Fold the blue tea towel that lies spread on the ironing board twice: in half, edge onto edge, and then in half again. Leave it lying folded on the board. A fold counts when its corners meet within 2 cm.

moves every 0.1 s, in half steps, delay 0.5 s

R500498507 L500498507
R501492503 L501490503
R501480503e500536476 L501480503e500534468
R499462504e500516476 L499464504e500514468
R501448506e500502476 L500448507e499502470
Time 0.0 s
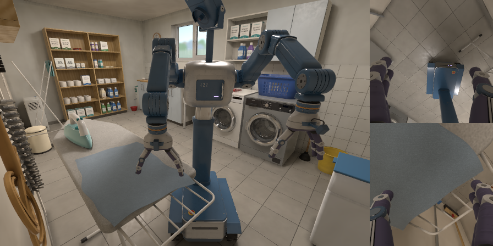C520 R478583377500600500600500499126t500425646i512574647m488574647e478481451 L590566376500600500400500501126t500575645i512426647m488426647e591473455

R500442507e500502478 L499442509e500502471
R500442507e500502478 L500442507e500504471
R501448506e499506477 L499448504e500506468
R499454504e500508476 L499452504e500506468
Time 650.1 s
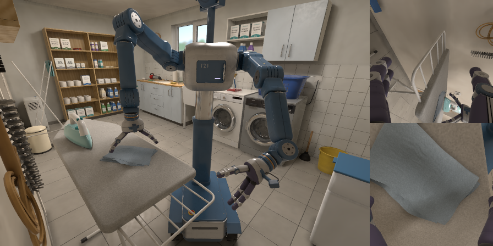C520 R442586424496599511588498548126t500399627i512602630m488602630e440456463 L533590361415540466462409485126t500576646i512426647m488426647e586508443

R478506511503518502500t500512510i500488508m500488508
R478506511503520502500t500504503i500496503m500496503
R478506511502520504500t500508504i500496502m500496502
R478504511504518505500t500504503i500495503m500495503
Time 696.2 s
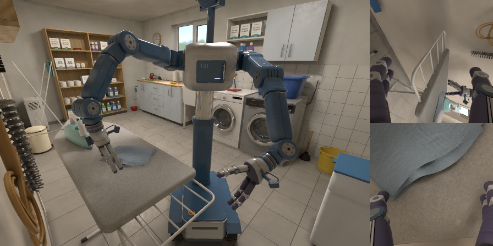C520 R421590404516598509568496426126t500419643i512590638m488589639e433476458 L533590361415540466463409485126t500576646i512426647m488426647e586508443

R499474509
R496478509
R494484508
hold
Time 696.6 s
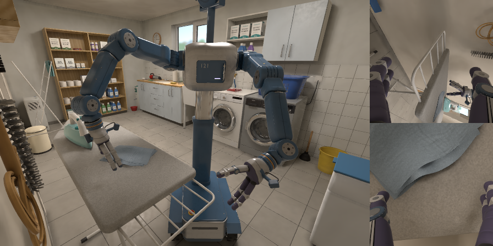C520 R421587404516598509568496426126t500419643i512590638m488589639e433473460 L533590361415540466462409485126t500576646i512426647m488426647e586508443

hold
hold
R498462511t500506503i500484508m500485508
R498428511
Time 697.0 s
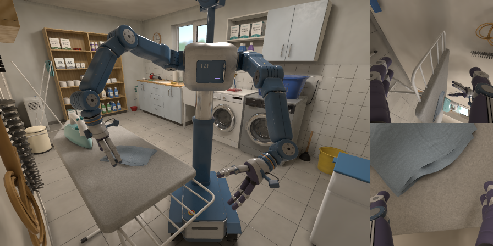C520 R421583404516598509568496426126t500419643i512590638m488589639e432471461 L533590361415540466463409485126t500576646i512426647m488426647e586508443

R498408511
R498410511t500502501
R498410511
R498412511
R496412509
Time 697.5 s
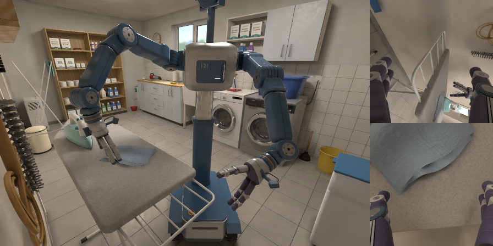C520 R421577404516598509568496426126t500423645i512580644m488580644e431466464 L533590360415540466462409485126t500576646i512426647m488426647e586508443

R498418511
R498446511
R498478511
R496496509
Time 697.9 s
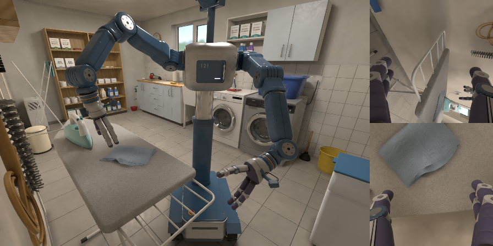C520 R421559404515598509568496426126t500425646i512574646m488575647e429456471 L533590361415540466463409485126t500576646i512426647m488426647e586508443

hold
hold
hold
hold
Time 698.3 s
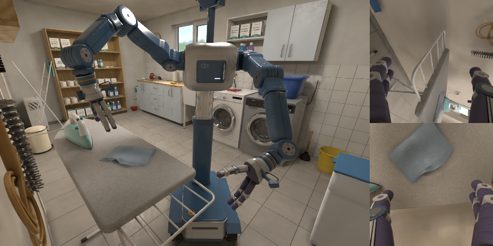C520 R422548404515598509568496426126t500425646i512574646m488575647e429452474 L533589361415540466463408485126t500576646i512426647m488426647e586508443

hold
hold
hold
hold
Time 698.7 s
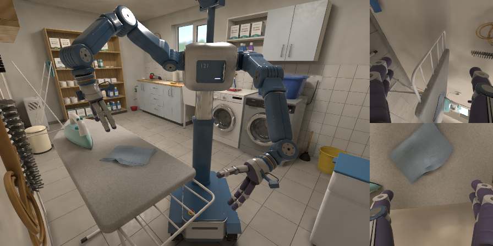C520 R421548404516598509568496426126t500425646i512574646m488575647e429452474 L533590361415540466462409485126t500576646i512426647m488426647e586508443

hold
hold
hold
hold
hold
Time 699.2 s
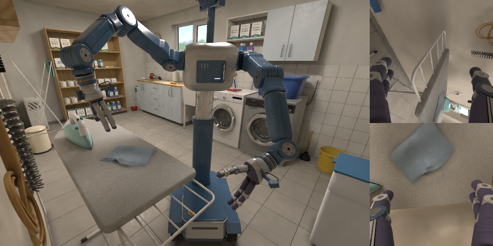C520 R421548404516598509568496426126t500425646i512574646m488575647e429452474 L533590361415540466462409485126t500576646i512426647m488426647e586508443

hold
hold
hold
hold
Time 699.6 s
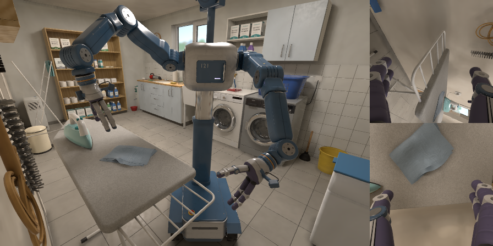C520 R421548404515598509568496426126t500425646i512574646m488575647e429452474 L533590361415540466462409485126t500576646i512426647m488426647e586508443

hold
hold
hold
hold
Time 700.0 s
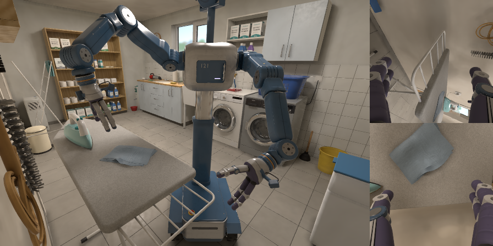C520 R421548404516598509568496426126t500425646i512574646m488575647e429452474 L533590361415540466462409485126t500576646i512426647m488426647e586508443

done
